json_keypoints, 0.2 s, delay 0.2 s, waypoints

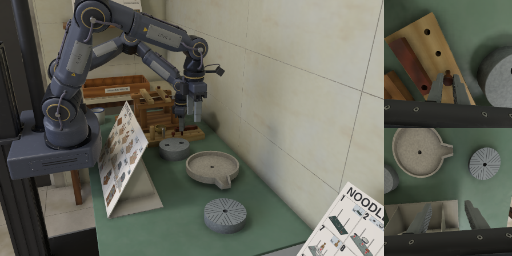R 472 -329 322, 0 0 -100, 0 -100 0, 59. L 578 116 71, 0 0 -100, -51 -86 0, 16. Base. Camera 114 -1280 726, 32 86 -41, 94 -34 1
{"right": {"points": [472.3, -328.8, 442.0, 472.1, -289.0, 322.1, 472.1, -368.2, 322.0]}, "left": {"points": [577.5, 116.3, 191.4, 568.4, 100.5, 71.4, 586.9, 131.8, 71.4]}, "base": [0.0, 0.0, 0.000]}

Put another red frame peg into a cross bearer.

{"right": {"points": [472.0, -327.7, 442.3, 471.1, -288.6, 322.2, 472.3, -367.8, 322.5]}, "left": {"points": [552.7, 150.6, 264.4, 549.0, 141.3, 144.4, 557.0, 160.0, 144.4]}}
